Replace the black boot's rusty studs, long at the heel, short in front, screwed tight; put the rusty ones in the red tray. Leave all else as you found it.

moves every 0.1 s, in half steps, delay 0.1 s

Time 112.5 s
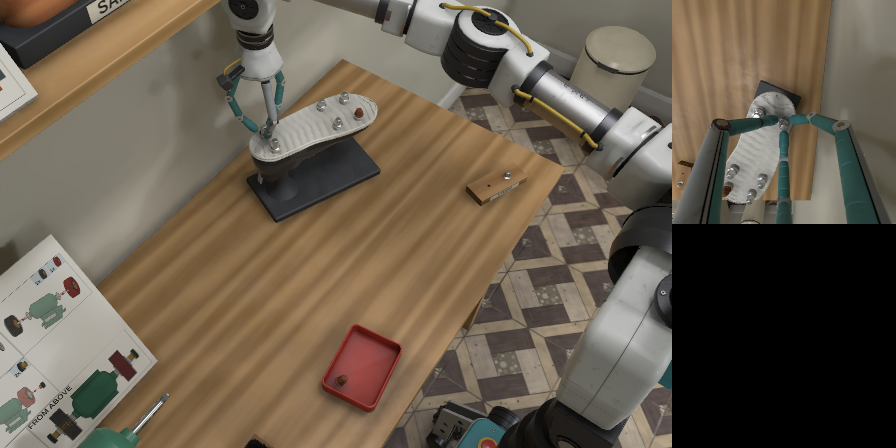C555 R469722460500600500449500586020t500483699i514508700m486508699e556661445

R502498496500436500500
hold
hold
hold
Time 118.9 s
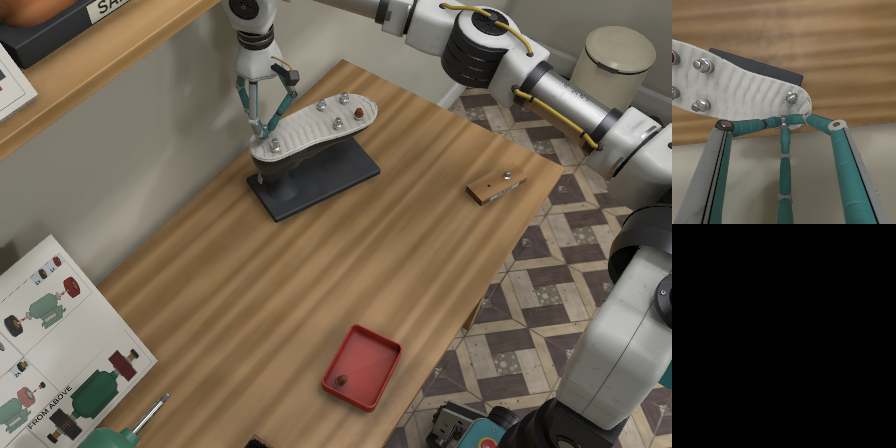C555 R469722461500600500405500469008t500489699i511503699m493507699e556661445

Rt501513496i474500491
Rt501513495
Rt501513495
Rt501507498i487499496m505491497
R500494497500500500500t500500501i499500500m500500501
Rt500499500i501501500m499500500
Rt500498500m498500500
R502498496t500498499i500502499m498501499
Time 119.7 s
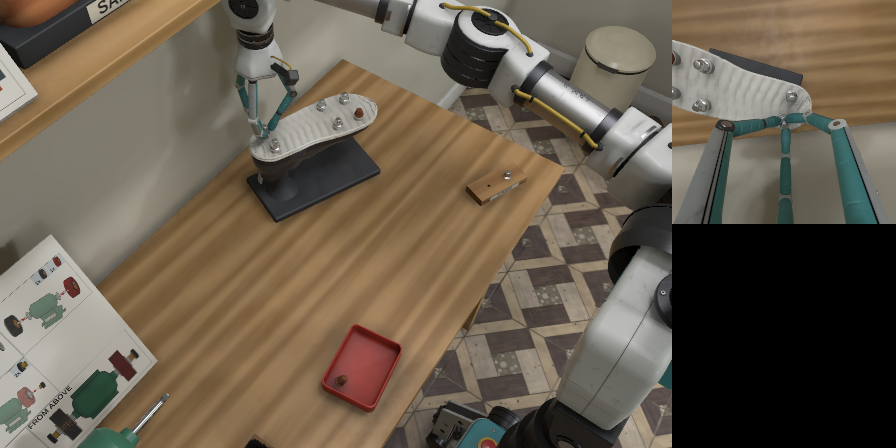C555 R469722461500600500405500469012t500488700i513503700m493508699e556660445

R502498496t500498500i501502500m497501500
Rt500494500i505506500m493503500
Rm493502501
Ri503504500
Rm497500500
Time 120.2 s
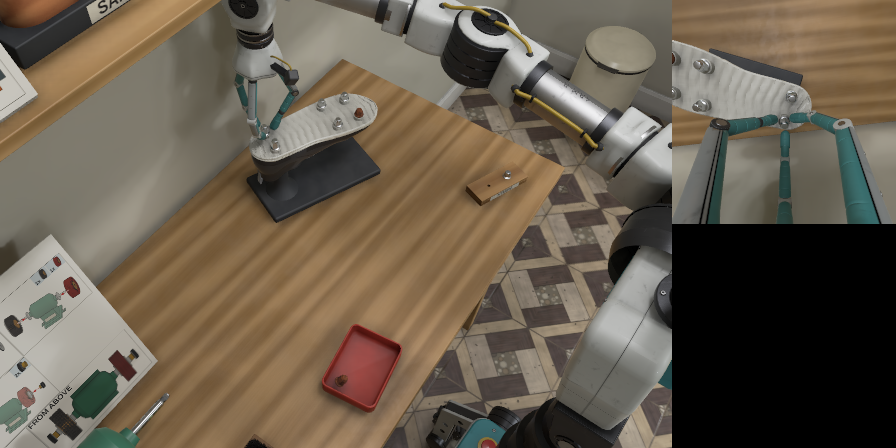C555 R469722461500600500405500469024t500481699i517508700m486510699e556660445

Ri499501500
Rm499500500
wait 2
R502484496
R506472498
R520458503500498500500
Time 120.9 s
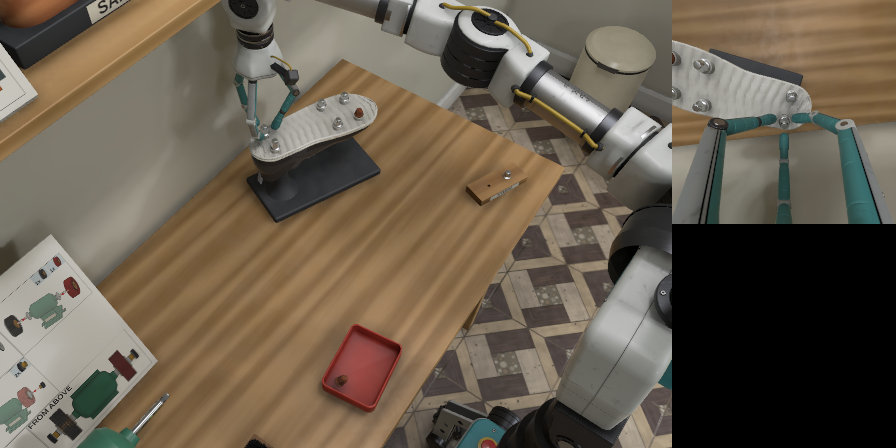C555 R469722461500600500405500469027t500480699i518510700m483510699e556660445

R541456507500496500500
R569464517500494500500
R592478525500492500500
R609490530500490500500
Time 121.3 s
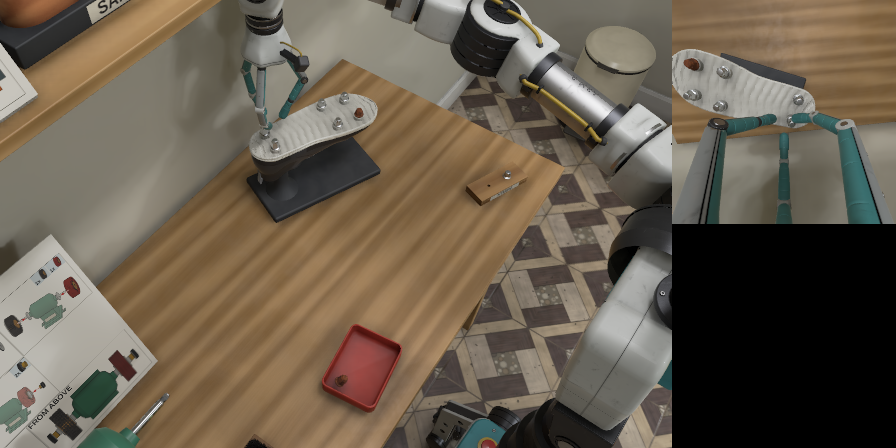C555 R474715462500600500405500468027t500480699i518510700m483510699e562657450

R616494529499490498500
R617496531499490498500e607520564
R613496529499490498500
R605498528499490498500
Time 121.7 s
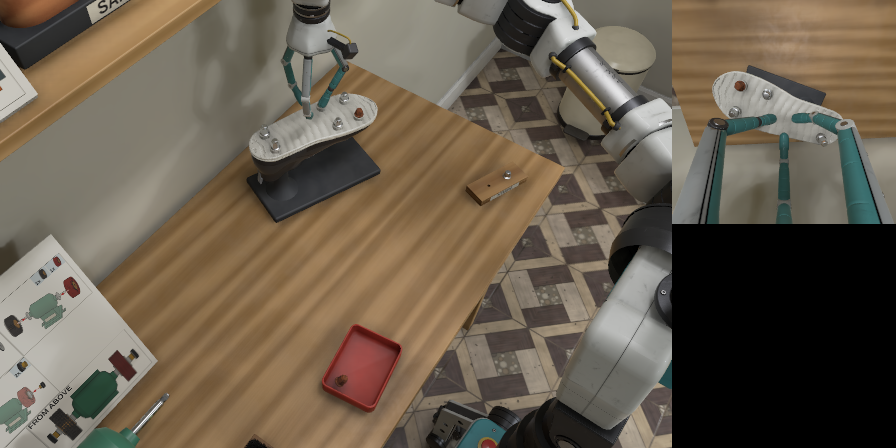C555 R493714468500600500407500462027t500480699i517510700m483510699e581658464

R593498522499492498500
R573498517499494498500
R551496511499494498500
R529496505
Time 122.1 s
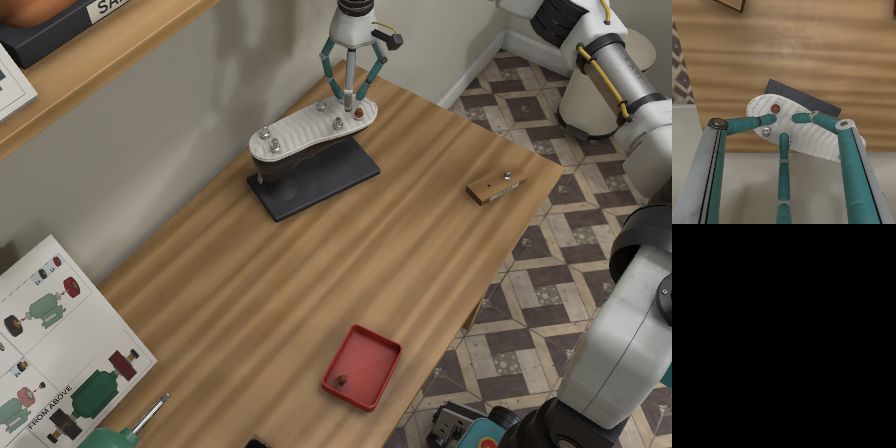C555 R510714473500600500410500457027t500480699i517510700m483510699e597661471

hold
R503498498502500499500
hold
hold
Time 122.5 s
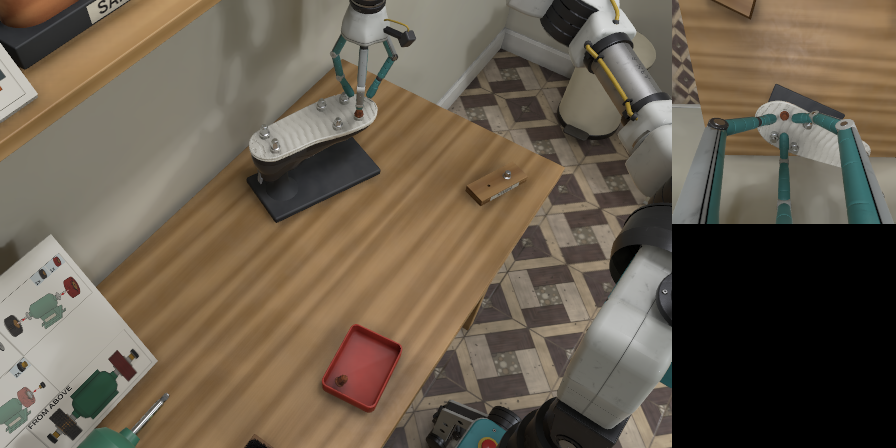C555 R514714475500600500410500456027t500480699i517510700m483510699e600661472

hold
R499502496t500501500i497498499m502499499
R499508496t500505498i491495497m508495497
R499512496t500501500i498499499m502499499
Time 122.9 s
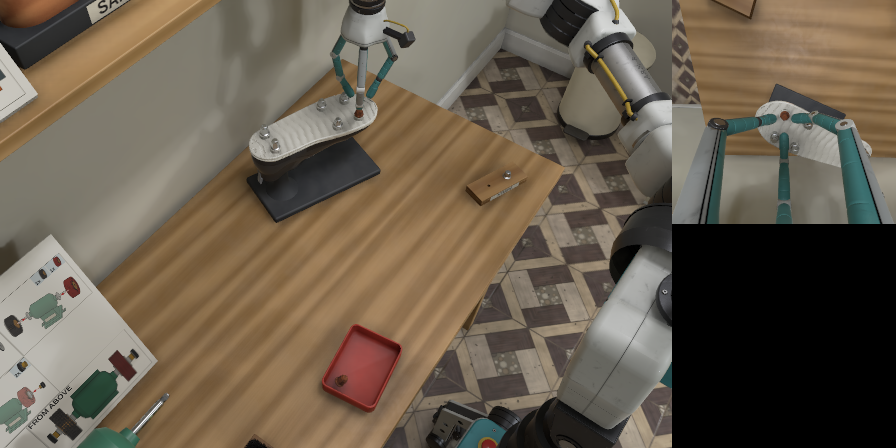C555 R514714475500600500410501456025t500481699i516509699m484510699e600661472

R500514497t500505499i493496498m507496498
R500514497t500498502i504502502m497502502
R502514496t500501500i498499500m502499500
R502514496t500497501i505503502m495502502
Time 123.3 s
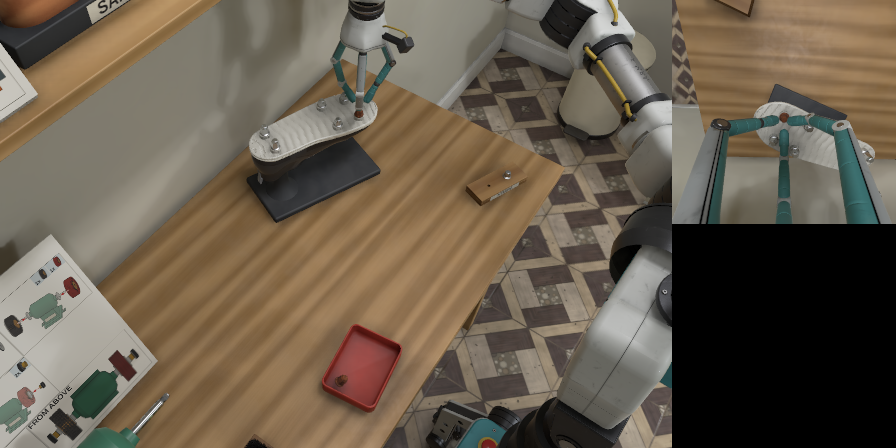C555 R514717474500600500410501456017t500484699i512507698m488507698e601662472

R502514496t500499500
R500514497
R499514496
R499514496498502501500
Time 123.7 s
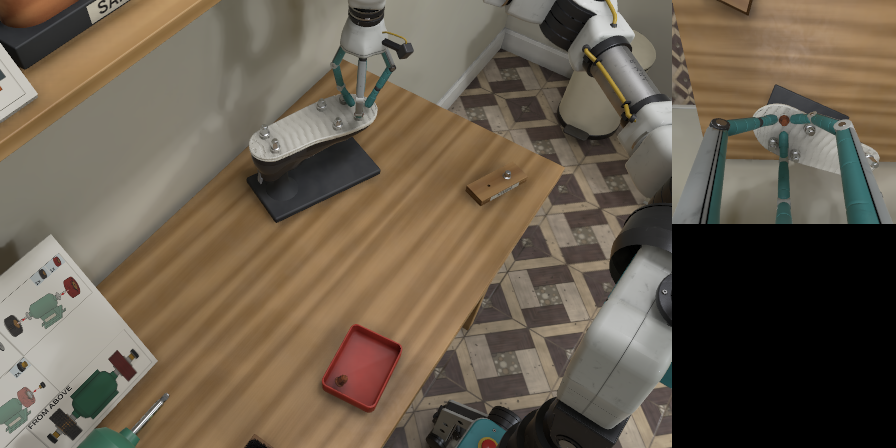C555 R514720474501600500410501456022t500482699i515509700m484508699e601664472

R500512497
R500508497
hold
hold
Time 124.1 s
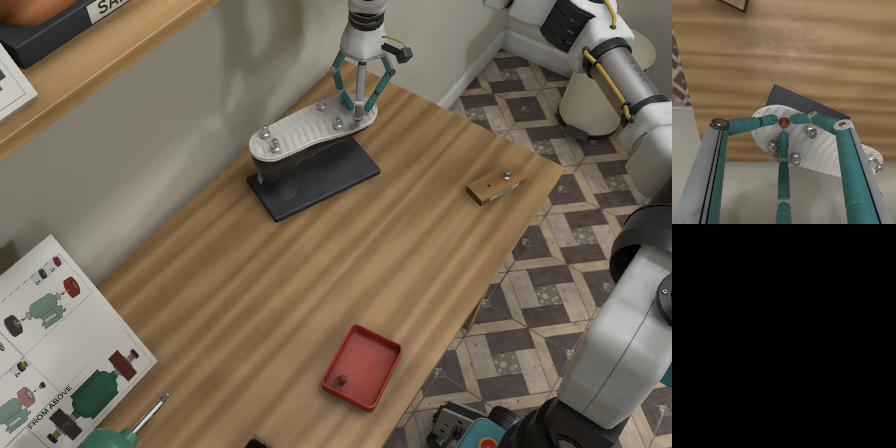C555 R514722474500600499410500457023t500482699i515509700m484508699e601665473

hold
Rt500502500i497498500m502499500
Rt500504500i495497500m504498500
Rt500504500m504498500
Rt500504500i495497500m504498500
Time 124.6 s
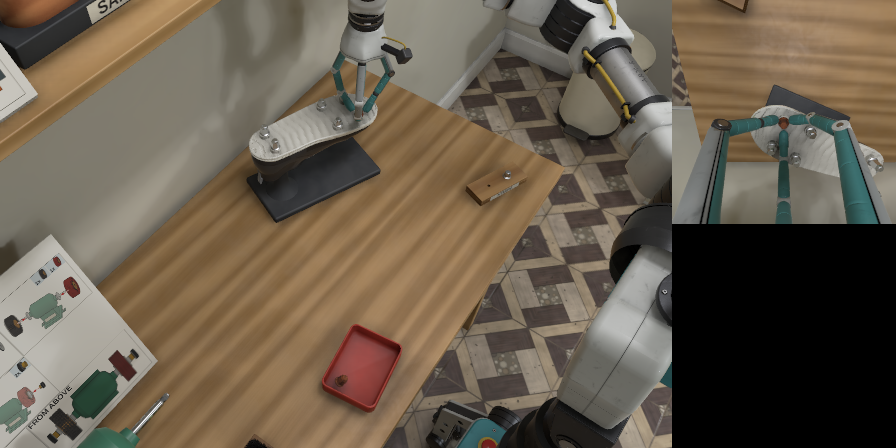C555 R514722474500600500410500457016t500485699i512507700m487507699e601665473

Rt500504500i495497500m504498500
Rt500504500i499500500m504498500
Rt500499500i500500499m504498500
Rt500503498i494496497m504498498
Rt500508497i487492495m509495496
Rt500510497i485492495m510494495
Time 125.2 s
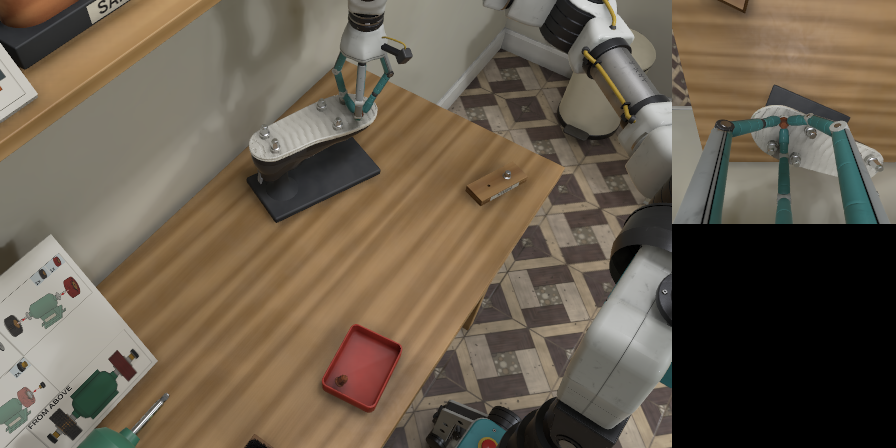C555 R513722474500600500410500457010t500487699i510506700m491505700e601665473

R502496496502498499500i487493495m510494496
R500496497500486500500
R500496497500474500500i487492495
R502498496500464500500
R502498496501460502500
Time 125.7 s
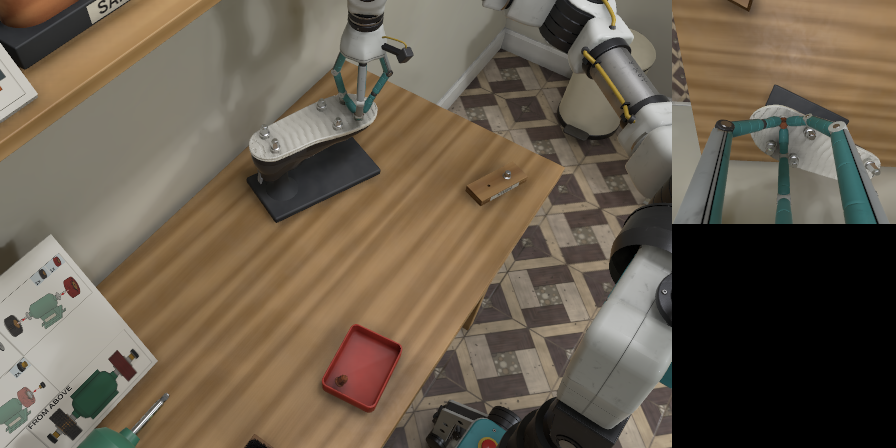C555 R514722474500600499413500451008t500488699i509506700m491505699e601665473

R502498496501458502500
R502496496500460500500i490491495m512495495
R500496497500464500500
R500498497500470500500i492489496m514497495
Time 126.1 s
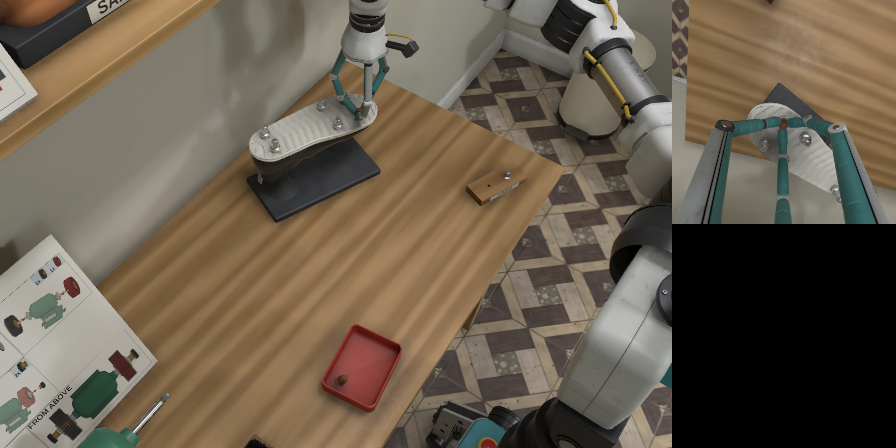C555 R514722474500600500427500431008t500489699i507507699m489504699e602665473

R500496497500472500500
R502496496500474500500t500510497i491487495m517497494
R500498497502474499500t500511496i490485494m519497493
R502498496502474499500t500512495i489484493m521496492
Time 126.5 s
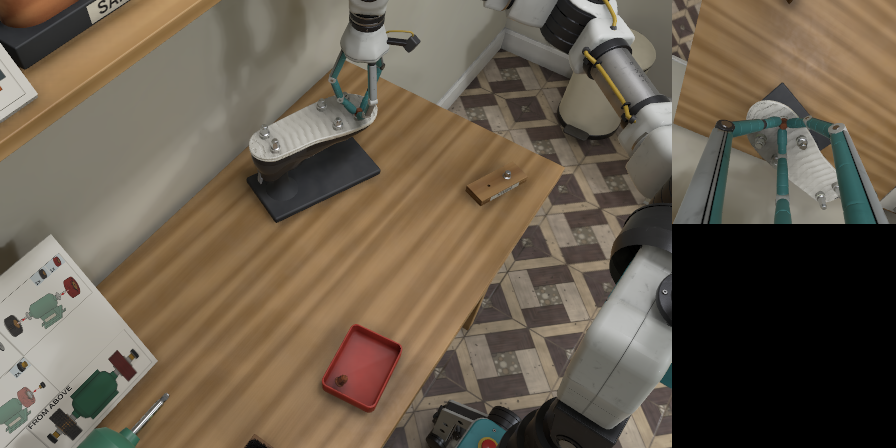C555 R514722474500600499441500420008t500489699i506507699m489503699e602665473

R500496497500474500500t500512496m521497493
R500496497500474500500i490482494m521498493
R500496497500474500500i491482494m522499493
R500496497500472500500
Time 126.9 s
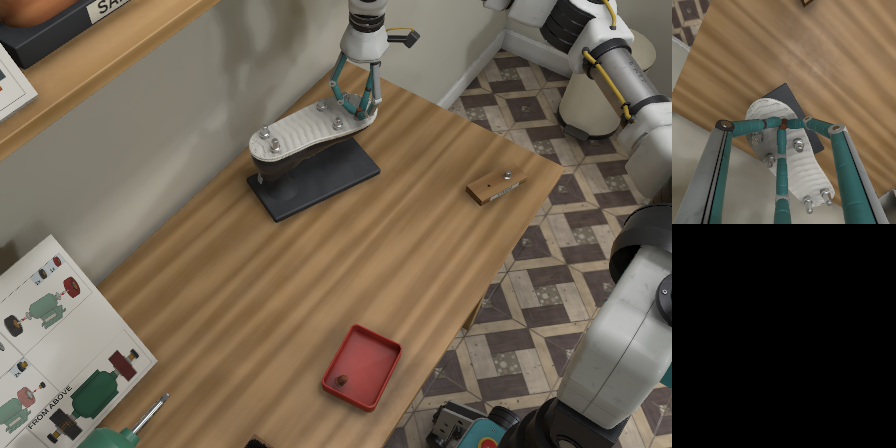C555 R514722474500600500453500411008t500489699i505508699m489502699e602665473

R500498497500472500500i492481493m523500492
R500498497500472500500
R499498498501466502500
R499498498500460500500
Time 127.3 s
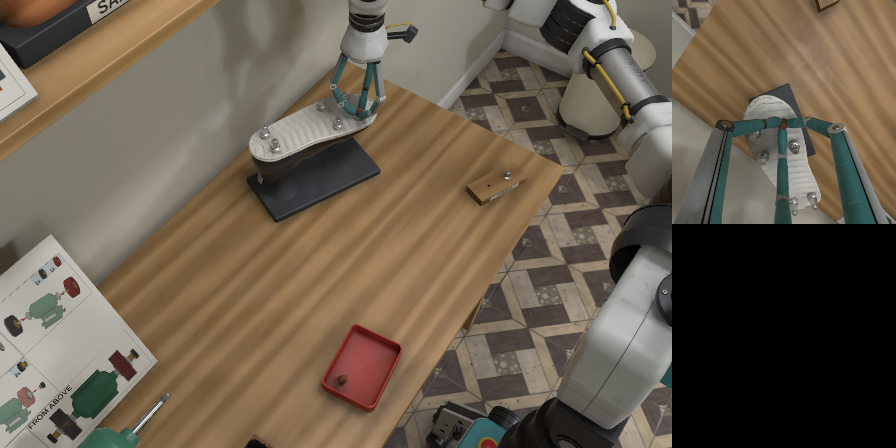C555 R514722474500600500468500405008t500489699i507506699m490504699e601666473

R502498499500456500500t499512496i485487493m514493494
R503496498500458500500i480492492m509489495
R503496498500470500500i480495493m506487496
hold
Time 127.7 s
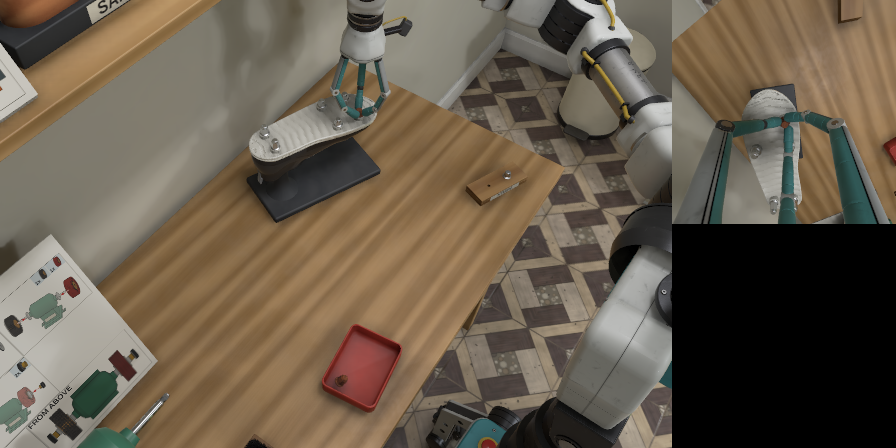C555 R513722474500600500492500400009t500489699i513499700m498509698e601666473

Ri479495493m507486495
hold
Ri478496493m507485495
Rt500510497i481498494m505486496
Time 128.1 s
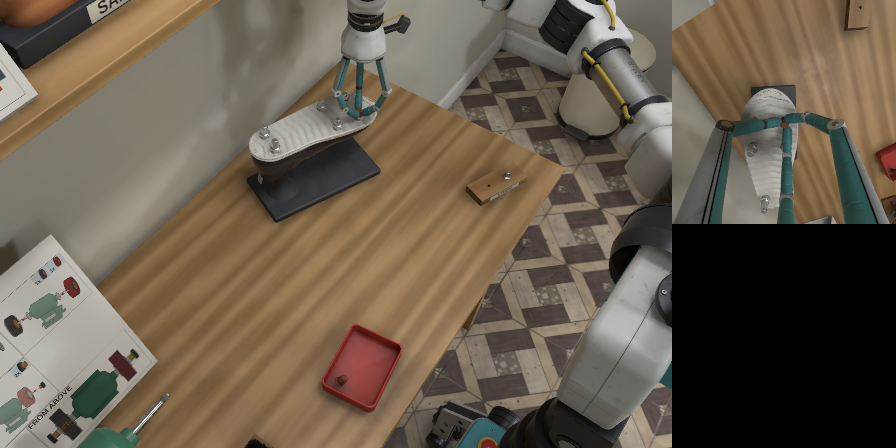C555 R513722474500600499499499400008t500489699i512501700m496508698e601666473

R500498497500486500500t500507498i485500495m503487497
R500498497500464500500t500506498m503488497
R500498497501440502500m506487496
R499498498501418502500t500508498i486496495m509489496
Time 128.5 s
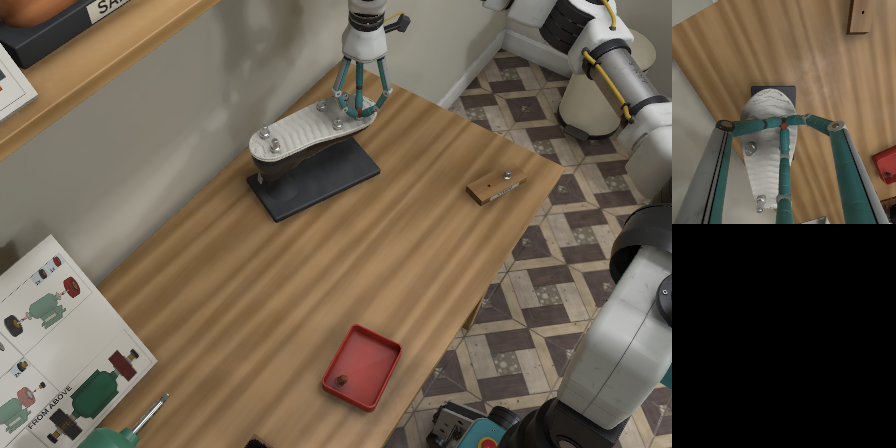C555 R514722474500600499507499400008t500489699i509504700m491505699e601666473

R498498497501400502500t500508497i486494495m512491495
R498498497500384500500i487493495m513493495e497496500
R496498495500374500500i488491495m513495495
R496498495500368500500
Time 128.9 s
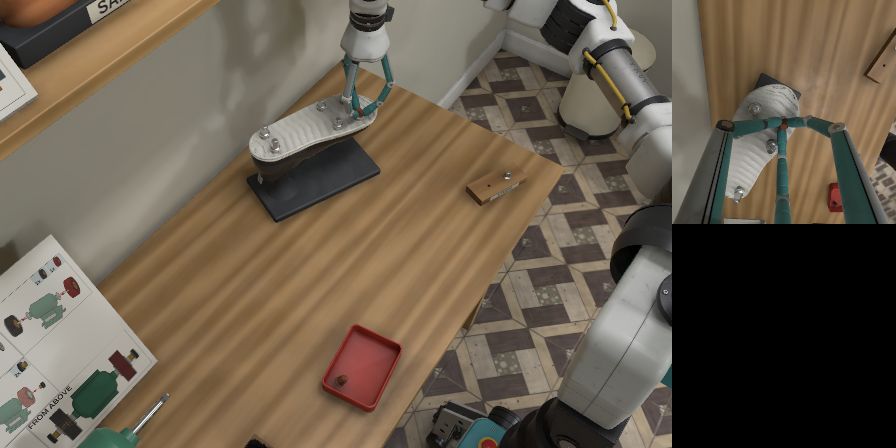C555 R514722474500600500558500419009t500489699i508507700m488503699e602666473

R499498496500366500500
R499498496501366502500
R499498496501366502500t500507498i489491495m514495495
R499498496500368500500
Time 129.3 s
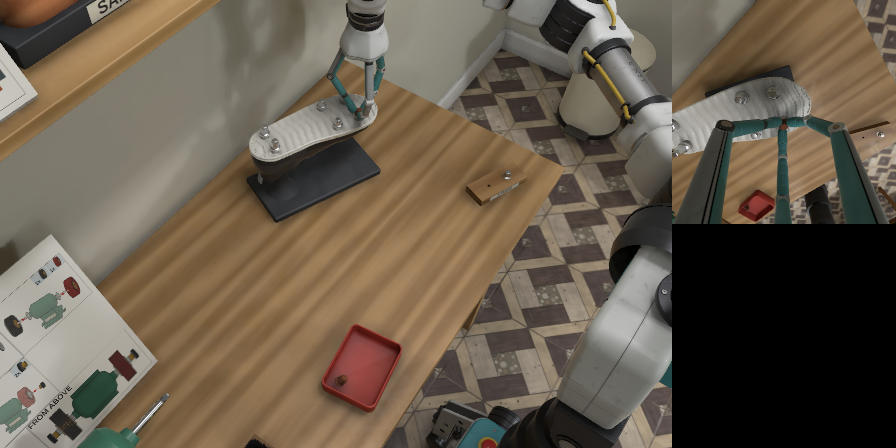C555 R514722474500600500599500485009t500490699i508506700m489504699e601665473

R499498496500368500500
R499498496500368500500m514496495
R499498496500368500500
R500498497500368500500
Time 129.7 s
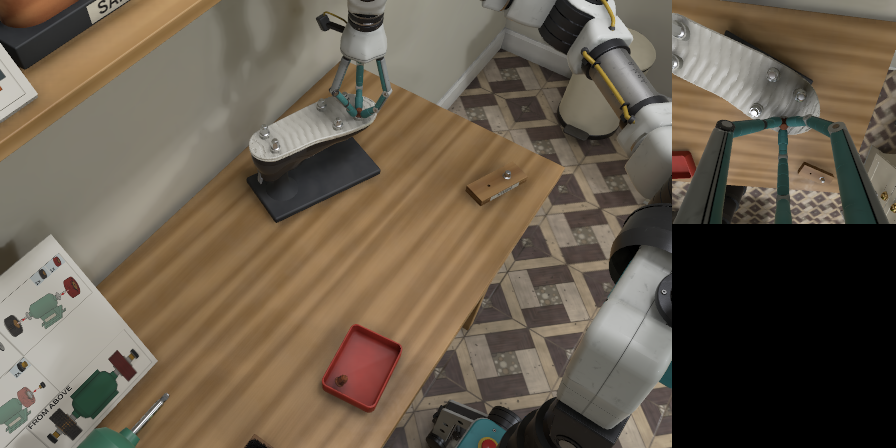C555 R514722474500600500580500560009t500489699i509506700m489504699e601666473

R500498497500368500500e503498500
R500498497500366500500
R500498497500366500500
R500498497500368500500
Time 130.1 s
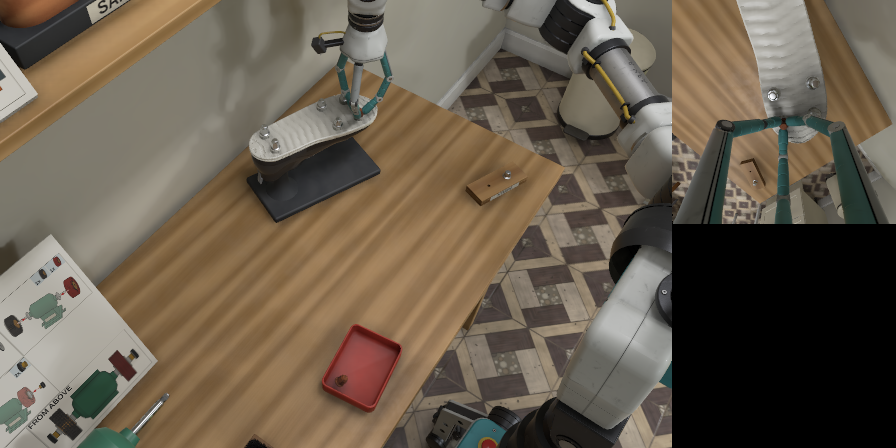C555 R514722474500600500514500599009t500489699i509505700m490505699e601665473

R500498497500368500500i488494495m514497495
R500498497500368500500
R500498497500390500500
R500498497500434500500
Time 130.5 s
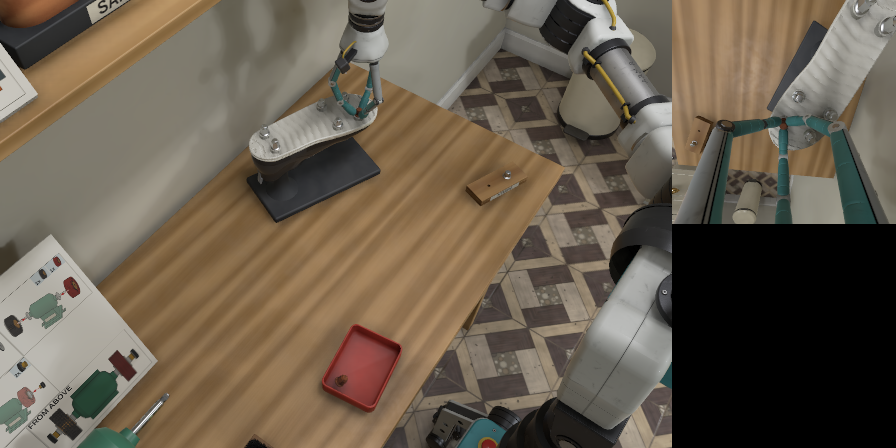C555 R514722474500600500439500579008t500489699i509505700m490505699e601666473

R500498497500472500500
hold
Rt500506498i489495496m512497496
Rt500504499i491496497m510498497
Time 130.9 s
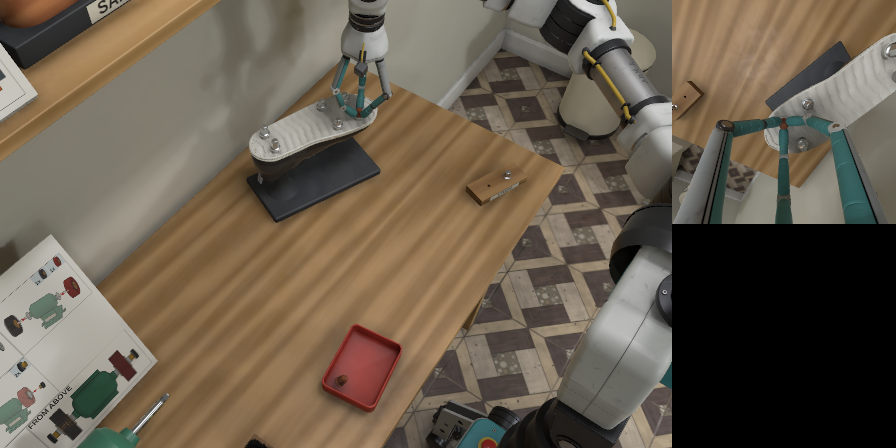C555 R514722474500600500419500558008t500489699i509505700m490505699e601666473

Rt500503499i493497498m508499498
Rt500501499i498499499m503500499
Rt500499500i501500500m499500500
Rt500499500i501501500m499501500
Rt500498500i501501500m498501500
Rt500498500i502501500
R500498497t500497500i502501500m498502500
Rt500498500i504502500
hold
Rt500499500i502501499m499501500
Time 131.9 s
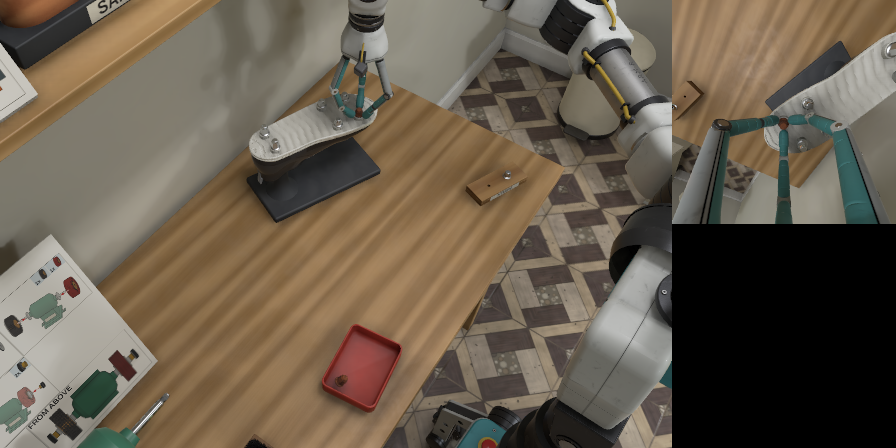C555 R514722474500600500419500558017t500484699i513507700m487507699e601666473

R500496497500506500500
R500496497500544500500
R500496497500588500500
R500498497500620500500
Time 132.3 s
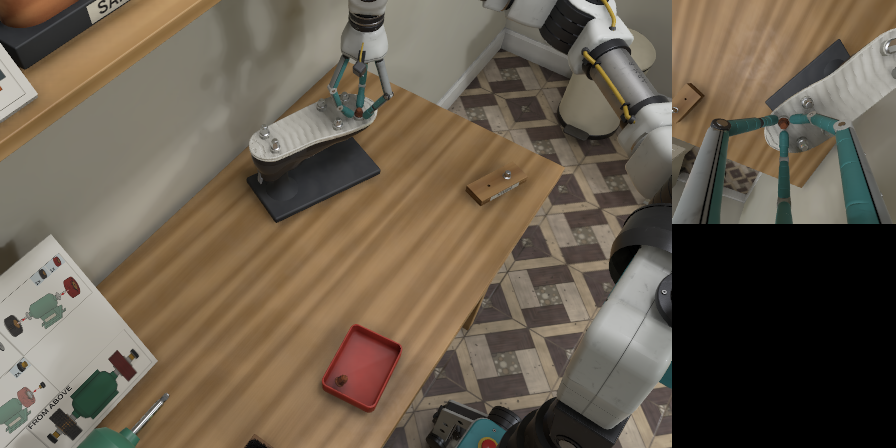C555 R514722474500600500423500564020t500484699i515508699m486508699e601666473

R500498497500632500500e500496500
R500498497500634500500
R500496497500634500500
R502498496500634500500
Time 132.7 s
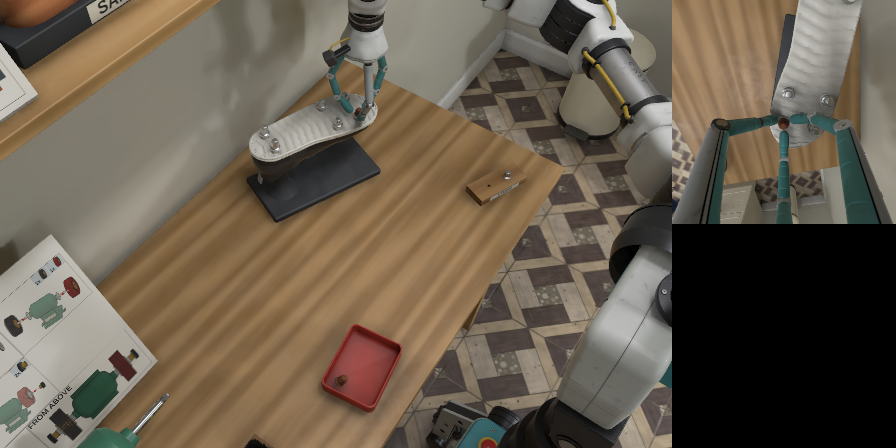C555 R514722474500600500487500599020t500484699i515508699m486508699e601665473

R500498497502636499500
R500498497502636499500
R499498496500636500500
R499498496500634500500
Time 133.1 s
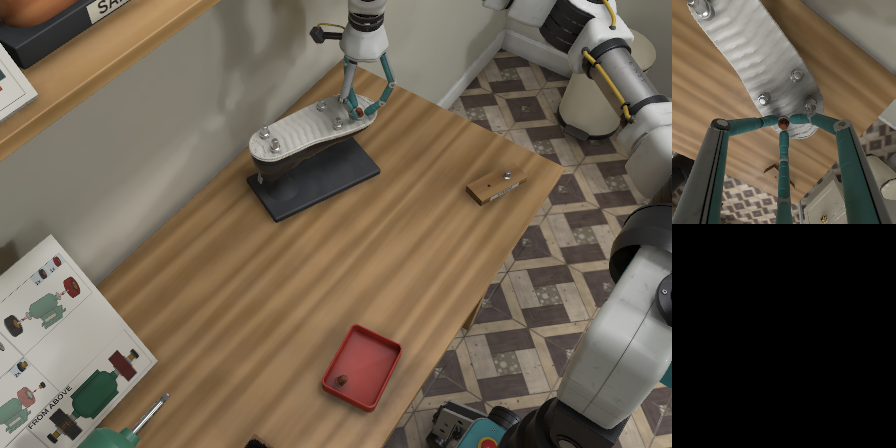C555 R514722474500600500563500578020t500484699i515508699m486508699e601665473

R500498497500634500500
R500496497502636499500
R500496497502636499500e500496500
R500496497502636499500
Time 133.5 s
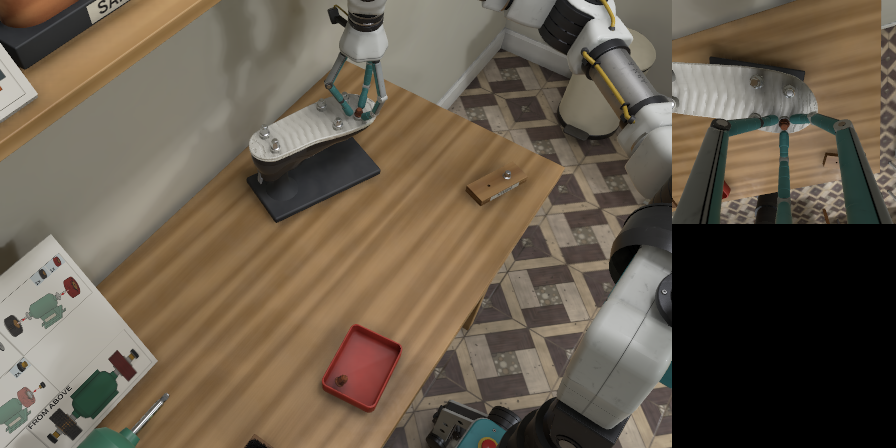C555 R514722474500600500600500508020t500484699i515508699m486508699e601666473

R500498497501636502500
R502498496501636502500
R502498496500634500500
R502498496500634500500
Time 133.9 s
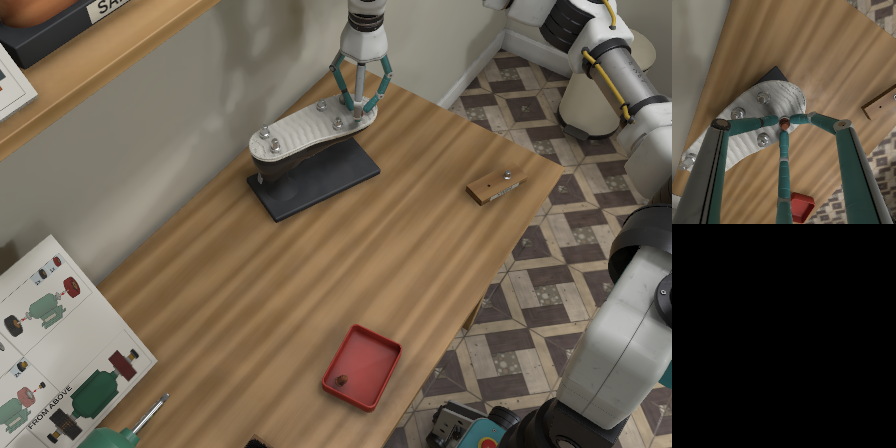C555 R514722474500600500574500433020t500484699i515508699m486508699e602665473

R500498497500634500500
R500498497502636499500
R500496497500636500500
R499496496500636500500e497498500
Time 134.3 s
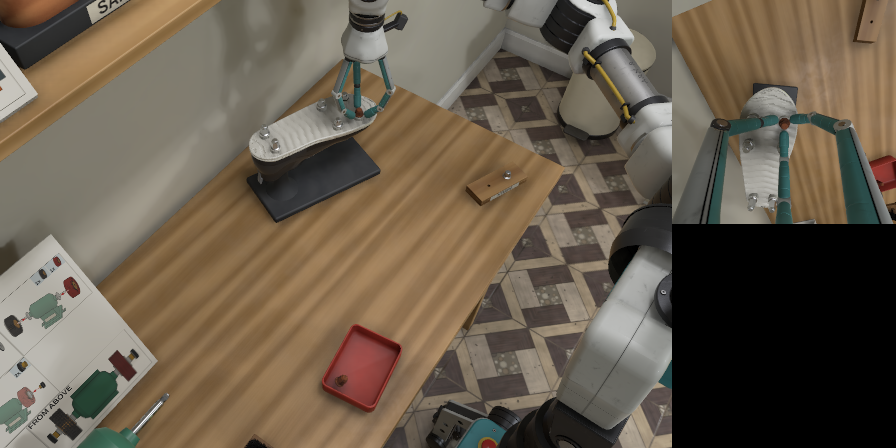C555 R514722474500600500503500400020t500484699i515508699m486508699e602666473

R499498496500636500500
R500498497500636500500
R500498497500628500500
R500498497500590500500
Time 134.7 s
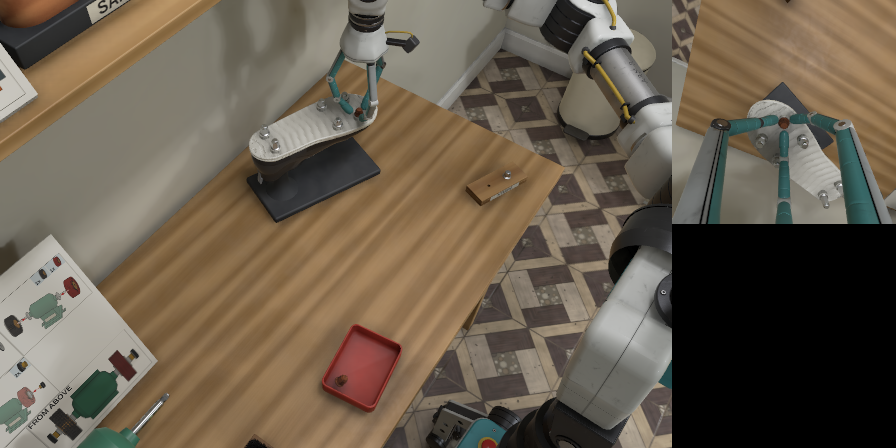C555 R514722474500600500430500429020t500484699i515508699m486508699e601665473

hold
hold
R500496497500504500500
hold
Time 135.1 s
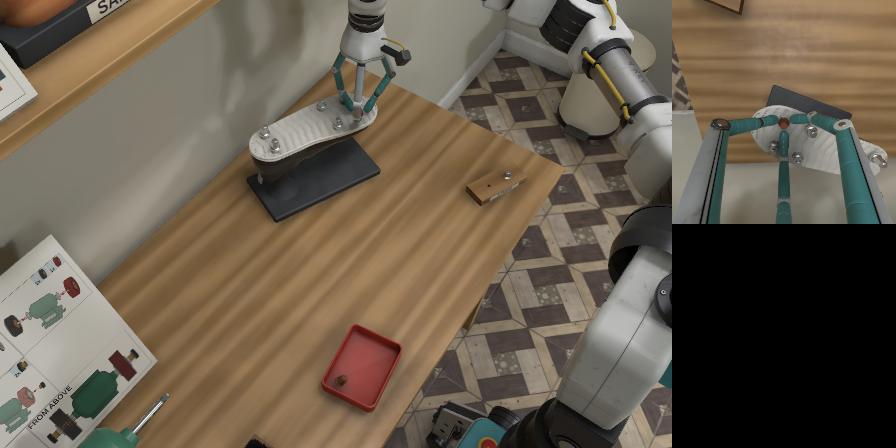C555 R514722474500600500408500462020t500484699i515508699m486508699e601665473

hold
hold
Rt500504500i496498500m504498500
hold
Rm504498500
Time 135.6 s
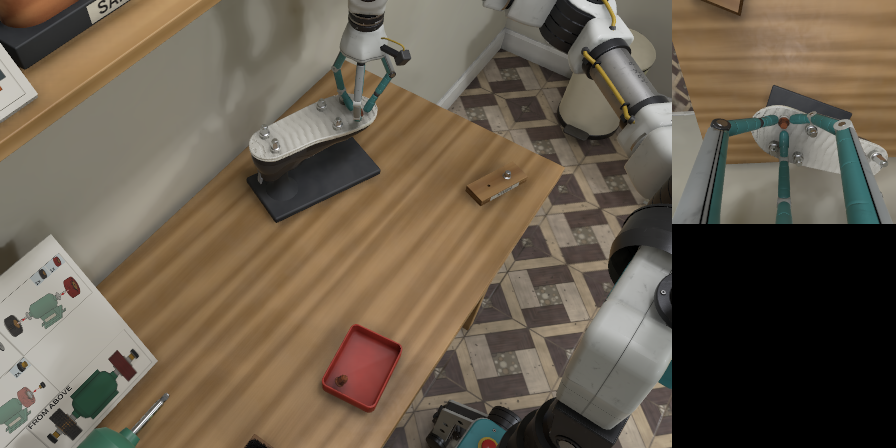C555 R514722474500600500407500462019t500484699i514508699m486508699e601665473

Rt500504500i496498500m504497500
Ri496498500m504497500
Rt500499500i500501500m504497500
Rt500503499i496498498m504497498
Rt500508497i490494496m509495496
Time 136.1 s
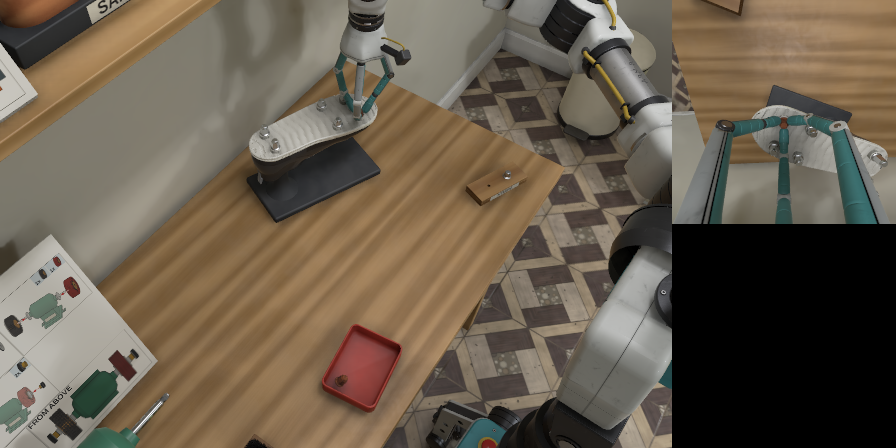C555 R514722474500600500407500462011t500487700i511506700m491505700e601665473

Rt500507497i491495496m508496496
Ri492495497
R500498497500476500500t500506498
R500498497500432500500
R502498496500394500500i493494497
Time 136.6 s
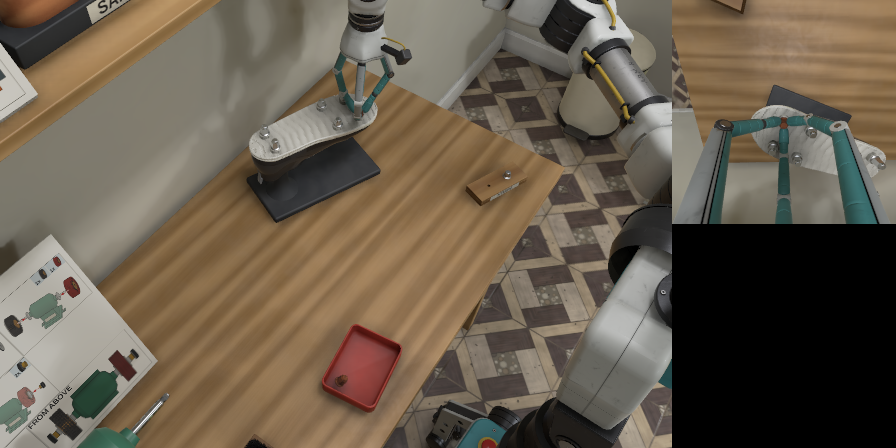C555 R514722474500600500411500455009t500488699i510506699m491505699e601665473

R500498497500372500500m509495497
R500498497500366500500i492494497e497496500
R500498497500366500500t500507498i491493496m510494496
R500496497500366500500t500508497i490492495m512494495
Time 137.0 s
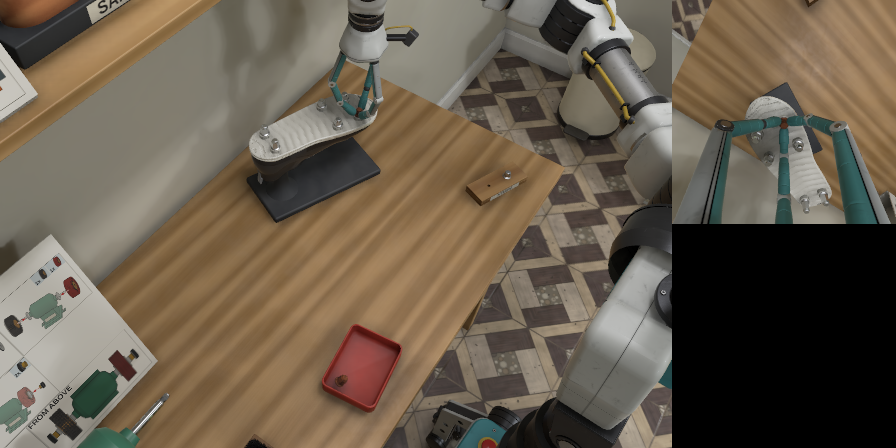C555 R514722474500600500465500406009t500488699i510506699m491505699e601666473

R500498497500364500500
R500498497500364500500i490492496
R500498497501364502500
R500496497501364502500
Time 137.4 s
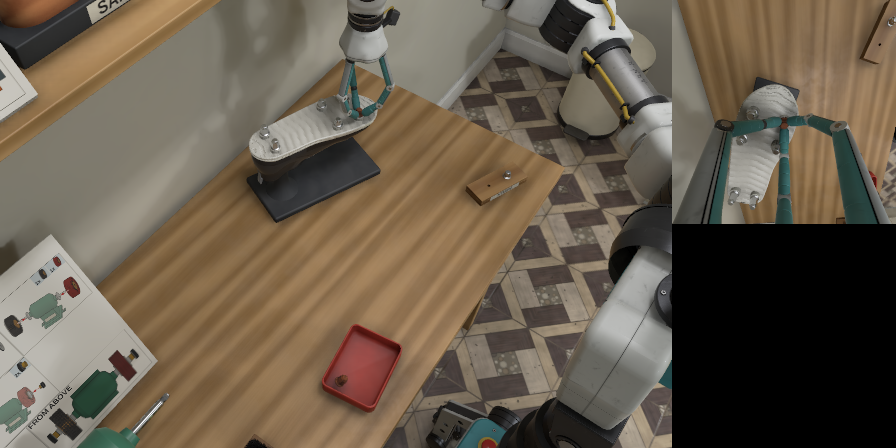C555 R514722474501600500543499410009t500489698i510506699m492505699e601665473

R502498499501364502500
R502498499500366500500
R499498498500366500500
R499498498500366500500
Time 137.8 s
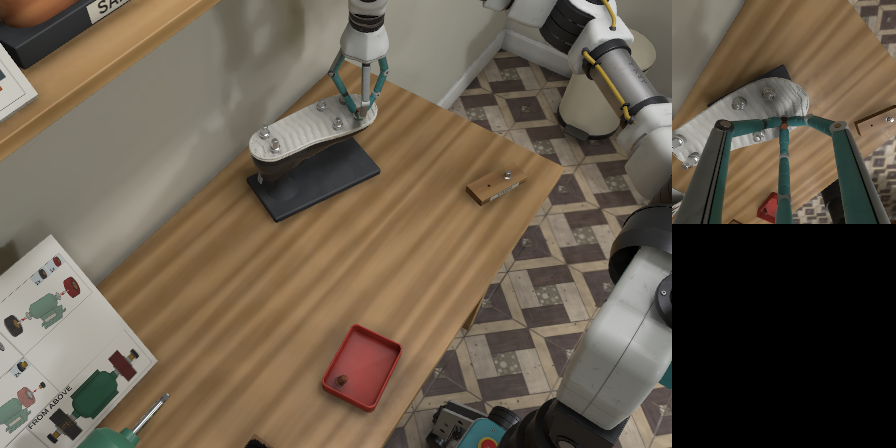C555 R514722474500600500595500469008t500489698i509506699m491505699e601666473

R499498498500364500500
R499498498500364500500e504494499
R499498498500364500500
R499496498498364501500
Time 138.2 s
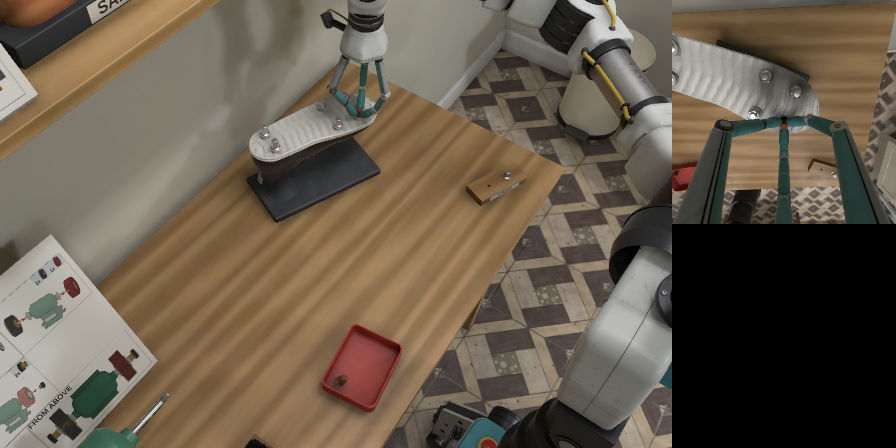C555 R514722474501600500588499548009t500489698i509506699m491505699e601666473

R499498498498364501500
R498498497498364501500
R499498496501364502500
R499498496500366500500
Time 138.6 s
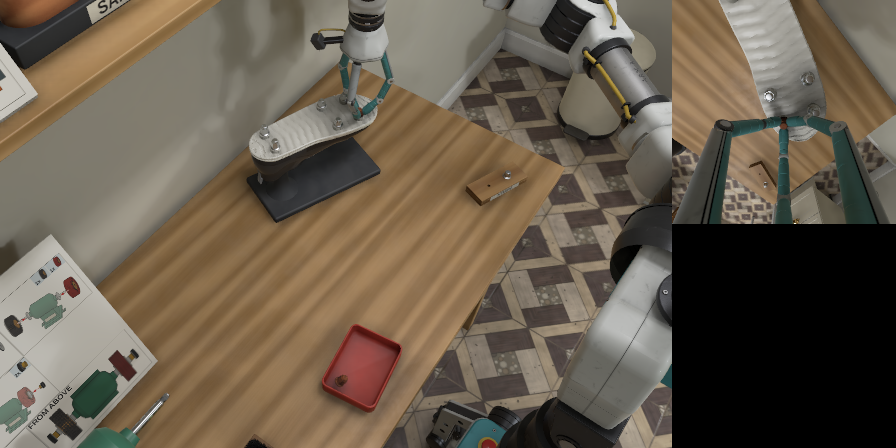C555 R514722474500600500526500597008t500489698i509506699m491505699e601665473

R499498496500366500500t500508498i491491496m513494495
R499498496500364500500
R499498496500364500500
R499498496500388500500
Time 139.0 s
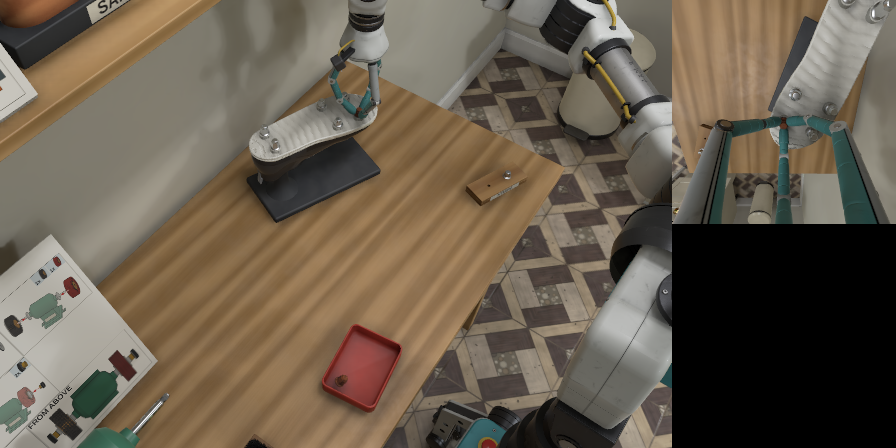C555 R514722474500600500448500585008t500489699i509505699m491505699e601665473

R499498496500432500500
hold
hold
R499498496500498500500
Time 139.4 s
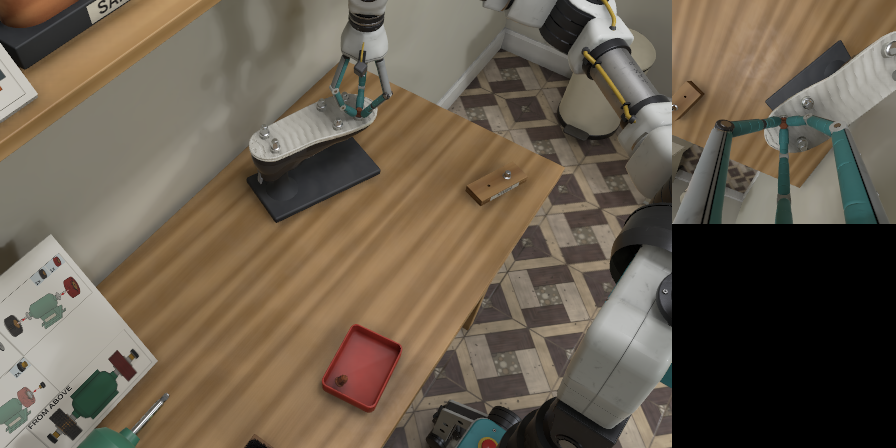C555 R514722474500600500419500559008t500488699i509505699m491505699e601666473

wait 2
Rt500506498i493494497m510496496
Rt500502499i498498499m503499499
Rt500499500i501500500m499500500
Rt500499500i501501500m499501500
Rt500498500i502501500m499501500
Rt500498500i502501500m499501500
Rt500498500i502501500m499501500
Rt500499500
